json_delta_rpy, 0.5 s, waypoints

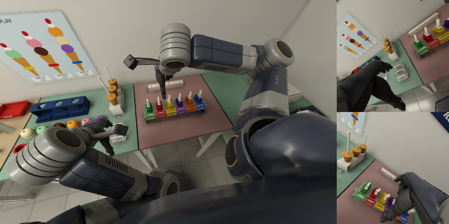R 446 -129 1099, 3 2 -100, 99 -16 2, 71, tips 15 -12 123, 15 106 124, 6 44 74, -10 41 65, -22 39 59. L 327 117 1025, 0 0 -100, -100 0 0, 96, tips 15 12 123, 21 -106 124, 4 -106 125, -13 -107 122, -28 -104 102. Base. Camera 100 -28 1421, 54 -20 -82, -36 -93 0

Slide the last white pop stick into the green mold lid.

{"right": {"position": {"x": -13.3, "y": -15.5, "z": 3.5}, "rotation": {"roll": 0.0, "pitch": 0.5, "yaw": 0.0}, "thumb": {"thumb_x": 0.1, "thumb_y": -0.2, "thumb_z": -0.1}, "index": {"index_x": 0.1, "index_y": 0.1, "index_z": 0.1}, "middle": {"middle_x": 0.0, "middle_y": 0.1, "middle_z": 0.1}, "ring": {"ring_x": 0.0, "ring_y": -0.9, "ring_z": 0.6}, "little": {"little_x": 0.1, "little_y": 0.0, "little_z": 0.0}}, "left": {"position": {"x": 0.5, "y": 0.3, "z": -0.5}}}
